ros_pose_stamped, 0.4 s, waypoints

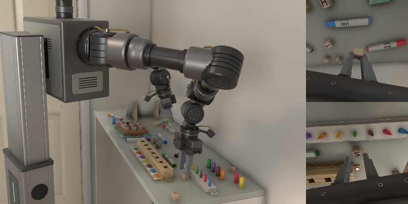R 299 -408 43, -10 1 -99, -14 -99 1, 29. L 543 -56 87, 22 -18 -96, 63 77 0, 19. Base. Camera -524 -1244 597, 60 75 -26, 78 -62 3
right_pose: {position: {x: 0.2991, y: -0.4077, z: 0.0429}, orientation: {x: -0.996, y: 0.072, z: 0.052, w: 0.001}}
right_gripper: {position: 0.0288}
left_pose: {position: {x: 0.5431, y: -0.0561, z: 0.0868}, orientation: {x: 0.332, y: 0.932, z: -0.047, w: 0.135}}
left_gripper: {position: 0.0188}
base: {forward: 0.0000, left: 0.0000, turn_left: 0.000}

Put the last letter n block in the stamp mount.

right_pose: {position: {x: 0.2988, y: -0.4084, z: 0.0427}, orientation: {x: -0.996, y: 0.072, z: 0.052, w: 0.001}}
left_pose: {position: {x: 0.4809, y: 0.0158, z: 0.0831}, orientation: {x: 0.673, y: 0.727, z: -0.093, w: 0.102}}
left_gripper: {position: 0.0078}
